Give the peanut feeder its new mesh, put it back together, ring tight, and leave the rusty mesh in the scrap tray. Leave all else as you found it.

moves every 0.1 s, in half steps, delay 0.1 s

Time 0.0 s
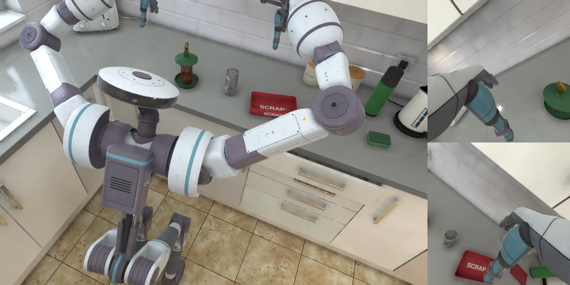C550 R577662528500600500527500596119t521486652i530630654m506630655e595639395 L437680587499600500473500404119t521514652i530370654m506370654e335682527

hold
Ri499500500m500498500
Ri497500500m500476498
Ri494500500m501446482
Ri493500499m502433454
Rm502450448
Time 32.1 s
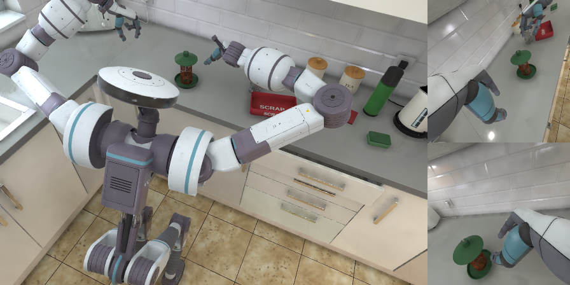C550 R512711556440573533548500587026t521526653i522589655m509554593e608665429 L413703583500600500413500451024t521472654i522411655m509446593e311703511

R501502497498502501500t500503500i500497500
R505504492495506503500t501507499i501493499m500500498
R511506484492510505500t500501500i500498500m500500501
R518512472487516509500i500501500m500500501
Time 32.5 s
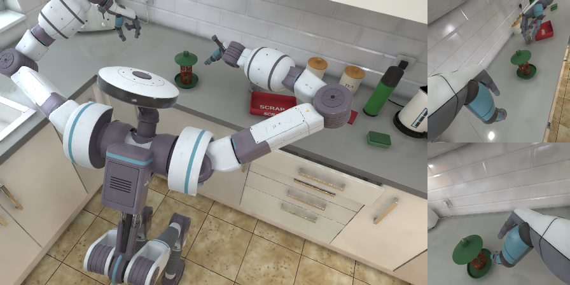C550 R512711555440573533551502586020t522530653i523586654m509554592e609665429 L413703583500600500413500451024t521472654i522411655m509446593e311703511

R523516461482522512500t499498501
R527520454478528514500
R528522451476530515500
R528524448476530515500
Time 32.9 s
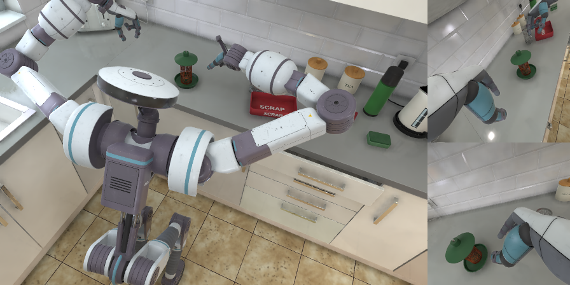C550 R517715547439572534563518576023t521528653i522588655m509554593e610665423 L413703583500600500413500451024t521472654i522411655m509446593e311703511

R528522448475530516500
R528522448475530516500e509516470
R528522448476530515500
R528524448475532514500
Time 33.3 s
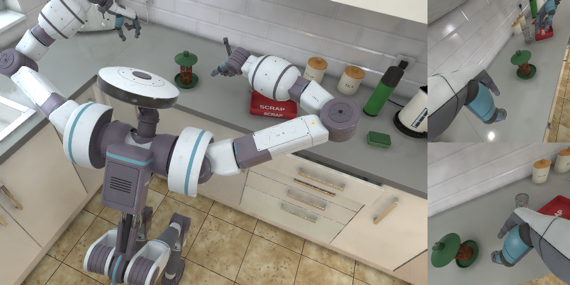C550 R523719536438570535574537556023t521528654i522588655m509554593e612668416 L413703583500600500413500451024t521472654i522411655m509446593e311703511

R527522447474532515500
R527522447475530516500
R526524445476530515500
R526524445475530514500
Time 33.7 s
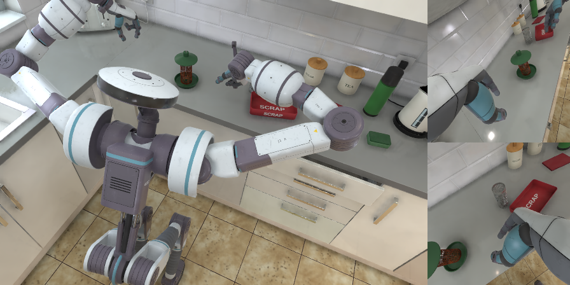C550 R529724526438569538579553532023t521528654i522588655m509554593e614671410 L413703583500600500413500451024t521472654i522411655m509446593e311703511

R526522445474532515500
R526522448474532515500
R525522446476532515500
R526522445476530515500
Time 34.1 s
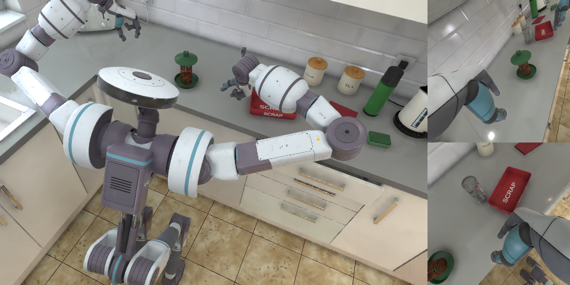C550 R534728515440569540577564505023t521528654i522588655m509554593e616675403 L413703583500600500413500451024t521472654i522411655m509446593e311703511

R526522445474530515500e512536471
R525522446474530515500
R525522446474530515500
R524522444475530514500
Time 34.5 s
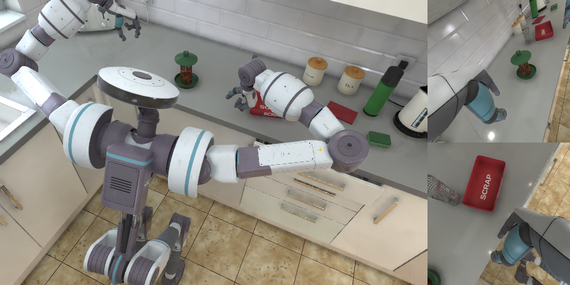C550 R539733504441570541568570478023t521528654i522588655m509554593e618683397 L413703583500600500413500451024t521472654i522411655m509446593e311703511

R524524444474532515500
R524526444474532515500
R524530444474530515500
R522532445474530515500
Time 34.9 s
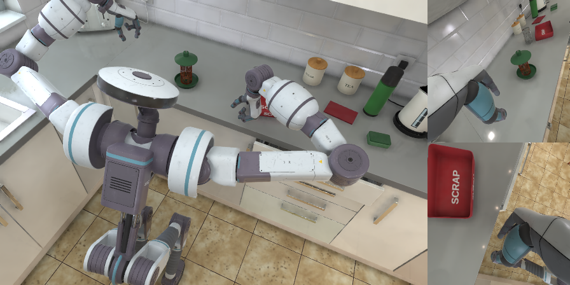C550 R544738493443571542553571453023t521528654i522588655m509554593e619692390 L413703583500600500413500451024t521472654i522411655m509446593e311703511

R521534444474530515500
R521536444474530515500
R519538445474530515500
R519538445474532515500
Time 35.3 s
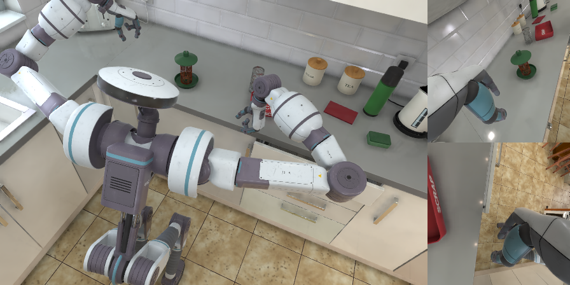C550 R549744481445572542534565432023t521528654i522588655m509554593e620705382 L413703583500600500413500451024t521472654i522411655m509446593e311703511

R517542446474532515500
R516544444474532515500
R515544445475532514500
R515546445475532514500e477582446
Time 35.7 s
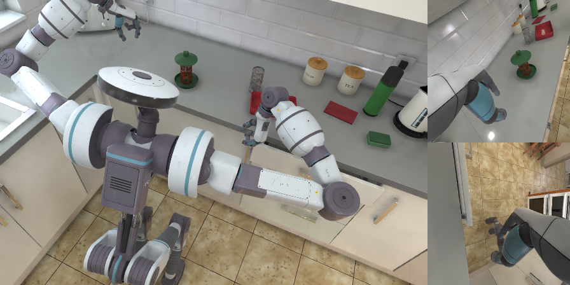C550 R552753470447574541510554416023t521528654i522588655m509554593e618721373 L413703583500600500413500451024t521472654i522411655m509446593e311703511

R512550445477532512500e470578446
R510556446477532512500
R509558447479534511500
R508562450478534510500e456562440
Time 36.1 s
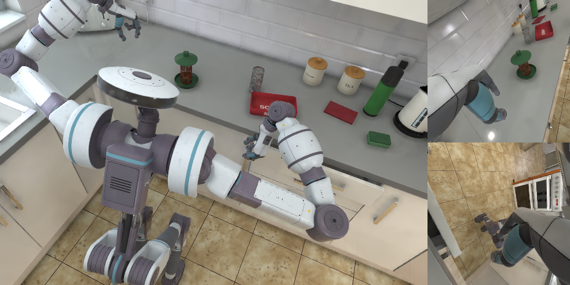C550 R555763459449576541486540409023t521528654i522588655m509554593e612738362 L413703583500600500413500451024t521472654i522411655m509446593e311703511

R503564450478534510500e457534433
R498570453478534510500e458516432
R493572457479534509500e460500431
R488576460478532507500e464498437
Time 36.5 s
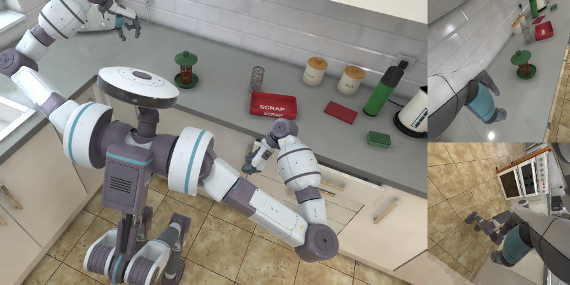C550 R556777449454578542461524411023t521528654i522588655m509554593e603748348 L413703583500600500413500451024t521472654i522411655m509446593e311703511

R483576463480530506500e465504449
R480584465480532506500
R474590467478534507500
R468596466477534508500
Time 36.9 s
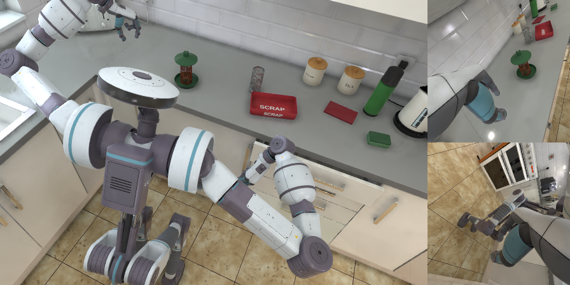C550 R553794442459582540441510420023t521528654i522588655m509554593e596749337 L413703583500600500413500451024t521472654i522411655m509446593e311703511

R463598469476532506500
R460600471476532506500
R459602474474532505500
R459602477473532506500
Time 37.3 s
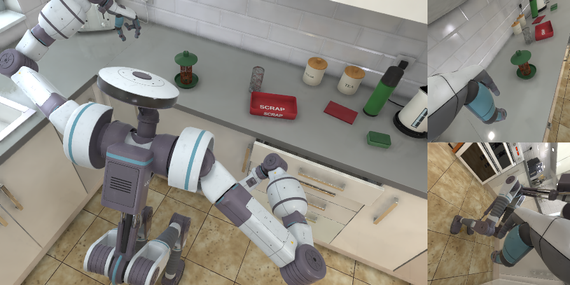C550 R545814435464587534424494435023t521528654i522588655m509554593e590752330 L413703583500600500413500451024t521472654i522411655m509446593e311703511

R459602481473532506500
R460600486473532506500
R461600487473532506500
R461600487473530506500
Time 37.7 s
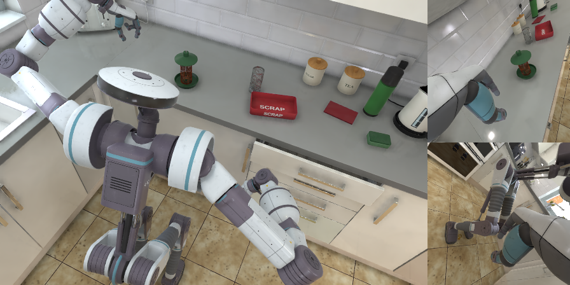C550 R537835431467591524412480456023t521528654i522588655m509554593e588755330 L413703583500600500413500451024t521472654i522411655m509446593e311703511

R460600490473530506500
R459598491472530504500
R458600494472530504500e466566510
R456600495470530505500e458572508
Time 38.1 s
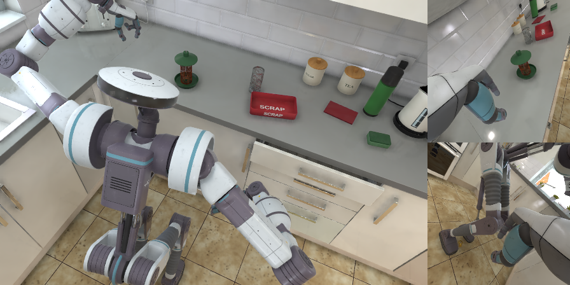C550 R529856429468594512407470480023t521528654i522588655m509554593e586764333 L413703583500600500413500451024t521472654i522411655m509446593e311703511

R455600496470528505500e453574509
R453598494471528502500
R452600495471528502500
R453600497471528502500
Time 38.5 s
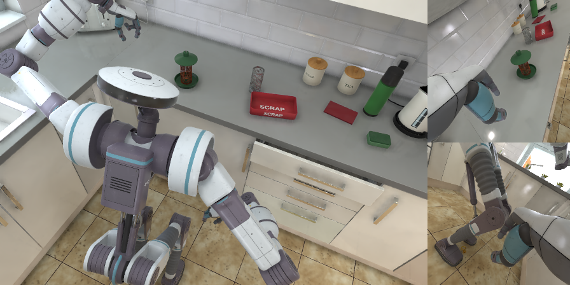C550 R519877427466594498406466506023t521528654i522588655m509554593e577779335 L413703583500600500413500451024t521472654i522411655m509446593e311703511

R451600498469528503500
R451600498468528502500e437568517
R450598499469528501500
R448598500469528501500
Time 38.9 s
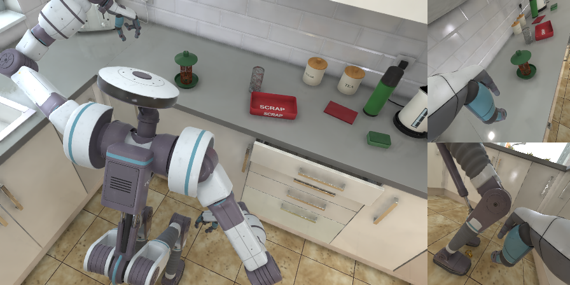C550 R509897426462591484411468532023t521528654i522588655m509554593e566793339 L413703583500600500413500451024t521472654i522411655m509446593e311703511

R451596501469526501500
R454588499471524500500
R461574499476520499500
R471552500484514498500
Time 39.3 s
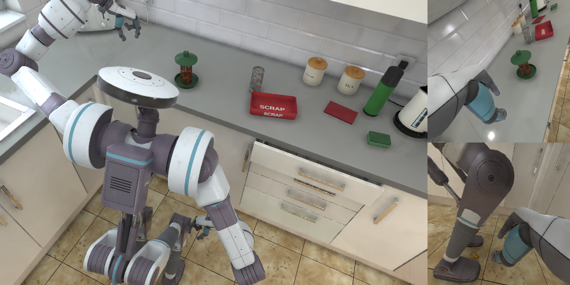C550 R499916425457586472418477553023t521528654i522588655m509554593e554805344 L413703583500600500413500451024t521472654i522411655m509446593e311703511

R483532499490508499500
R494512502
hold
hold
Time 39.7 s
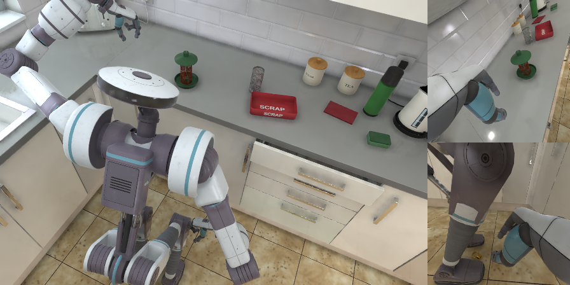C550 R495921425456584469421480558023t521528654i522588655m509554593e549809347 L413703583500600500413500451024t521472654i522411655m509446593e311703511

hold
R494510499499502498500
R486522497495504496500
R471544495490508495500e467520507
R460560493485512491500e457528514
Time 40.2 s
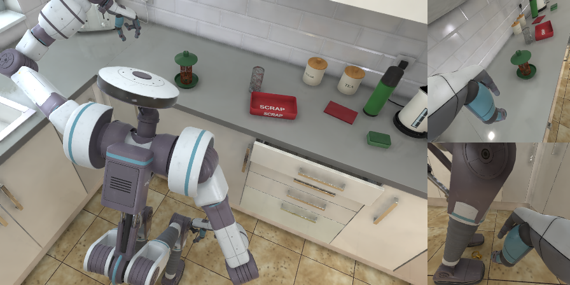C550 R494923425457584468422482559023t521528654i522588655m509554593e548810347 L413703583500600500413500451024t521472654i522411655m509446593e311703511

R447576489482514490500e445532519
R446582487481514489500
R448582482485514491500
R454576477488516493500
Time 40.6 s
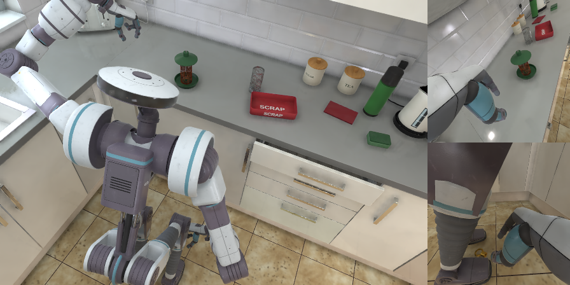C550 R485937422458582462427494568023t521528654i522588655m509554593e538816351 L413703583500600500413500451024t521472654i522411655m509446593e311703511

R464564473492514495500
R470552476496512498500
R482536483499508498500
R488524489
